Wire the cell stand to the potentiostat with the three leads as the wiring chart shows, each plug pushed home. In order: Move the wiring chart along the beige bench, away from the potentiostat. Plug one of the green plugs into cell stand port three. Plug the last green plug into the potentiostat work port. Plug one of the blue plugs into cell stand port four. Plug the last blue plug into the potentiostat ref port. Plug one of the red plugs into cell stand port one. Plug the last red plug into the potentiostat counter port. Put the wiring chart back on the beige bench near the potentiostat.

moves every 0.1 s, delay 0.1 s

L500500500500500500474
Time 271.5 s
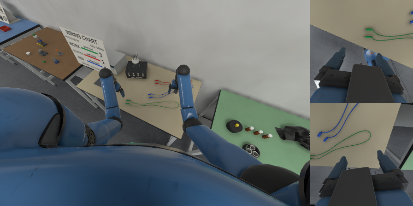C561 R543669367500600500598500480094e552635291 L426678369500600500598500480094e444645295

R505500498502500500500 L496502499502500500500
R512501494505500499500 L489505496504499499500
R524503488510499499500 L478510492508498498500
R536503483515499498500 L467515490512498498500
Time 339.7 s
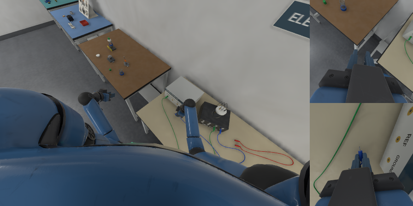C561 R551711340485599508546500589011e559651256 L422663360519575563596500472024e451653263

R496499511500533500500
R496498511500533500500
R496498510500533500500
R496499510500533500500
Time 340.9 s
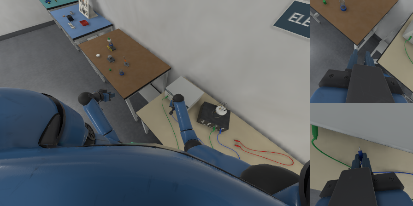C561 R546709354507599515591500459011e554648266 L422663360519575563596500472024e451653263

R501497510500524500500
R506509512500515501500
R506511508500507501500
R503508503
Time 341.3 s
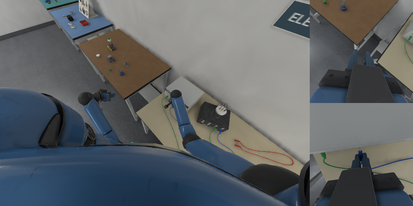C561 R546708359512599512570500429011e553645274 L422663361519575563596500472024e451653263

R500505500
hold
hold
R500499500
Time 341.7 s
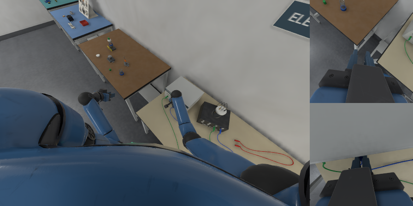C561 R546711360512599511569500427011e553644274 L421663360519575563596500471024e451653263

hold
hold
R502500502
R504500503
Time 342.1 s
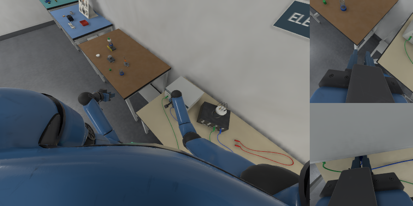C561 R547711360512599511569500428011e553644274 L422663360519575563596500471024e451653263

R506499505500501499500
R507499506
R509500508
R510500508
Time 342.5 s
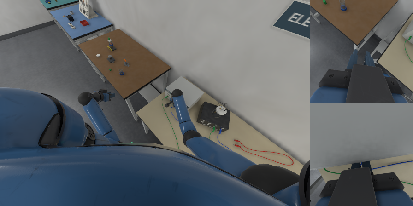C561 R549711362512599511568499427011e554643277 L422663361519575563596500471024e451653263

R509500508
R509500508502500499500
R507500506
R507500506
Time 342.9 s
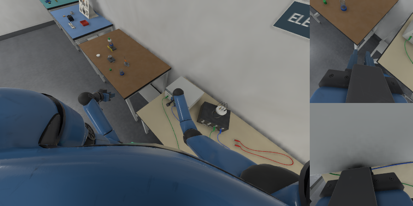C561 R551711363512599511569500427011e554643279 L422663361519575563596500471024e452653263

hold
hold
R503500503
R500500500
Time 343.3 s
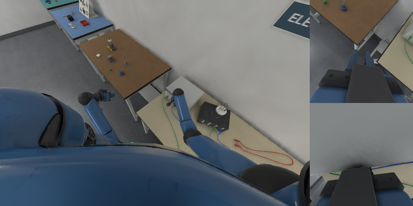C561 R551711363512599511569500427011e555643279 L422663361519575563596500471024e452653264

R499499499
hold
R500499499
hold
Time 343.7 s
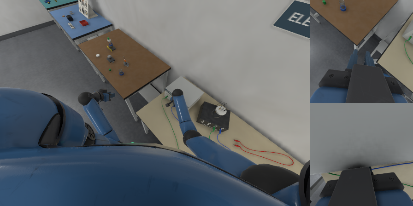C561 R549711362512599512569500427011e553643277 L421663360519575563596500471024e451653263

R500499499500500500513
hold
hold
hold
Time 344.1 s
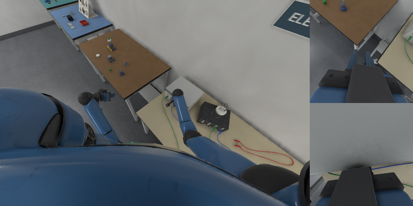C561 R550711362512599512569500427023e553643277 L421663360519575563596500471024e451653263

hold
hold
hold
hold
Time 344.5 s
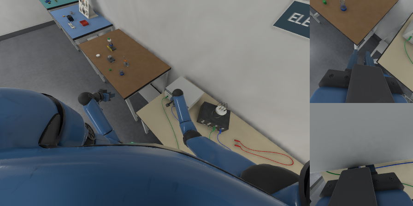C561 R550710363512599512569500427024e554643277 L422663361519575563596500471024e451653263

R499497499500500499500
R499492497501500499500
R503484488502496498500
R510480477503491497500
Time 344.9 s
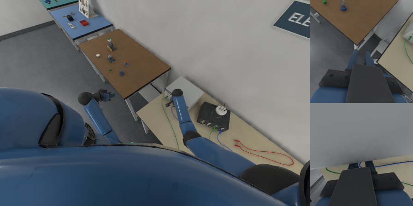C561 R550707360514598514570500429024e554645273 L422664360519575563596500471024e451653263

R522487467502485498500
R533497460500480500500
R538502458498478501500
R540503458498477500500
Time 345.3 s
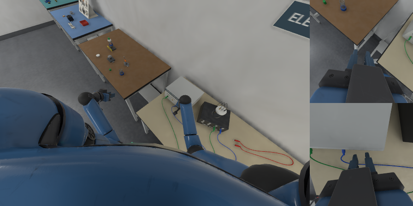C561 R561703346511598518585500447024e558650259 L422663361519575563596500471024e451653263

R540502459498477500500
R539501459499477500500
R540499460499477500500
R542499462499478500500
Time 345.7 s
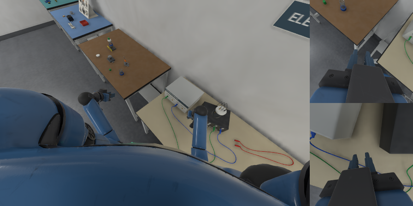C561 R578704328503598519598500481024e560653241 L421663360519575563596500471024e451653263

R544499465499477499500
R546499467499477499500
R548499469499477499500
R549499470499476499500
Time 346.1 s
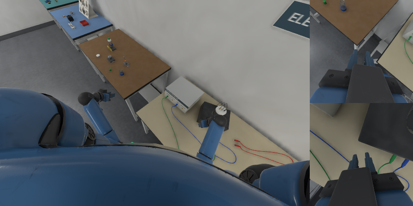C561 R598703313497598519599500516024e558653235 L422663361519575563596500471024e451653263

R550500472499476499500
R551500474499477499500
R552501474499477499500
R552502474499476499500
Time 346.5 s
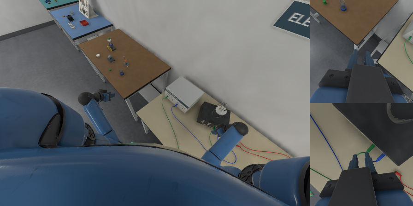C561 R623703300490598516584500554024e566652242 L422663360519575563596500471024e451653263

R552502474499476499500
R553502474499476499500
R553501474499476500500
R552501475499477500500
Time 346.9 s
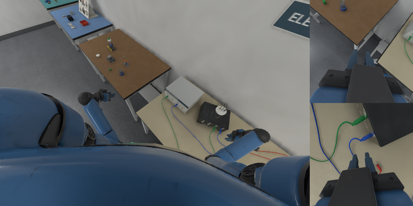C561 R643704290486598512562500578024e578650247 L422663360519575563596500471024e451653263

R549503476500478499500
R544505479500480499500
R530509485499486499500
R516511492499492499500
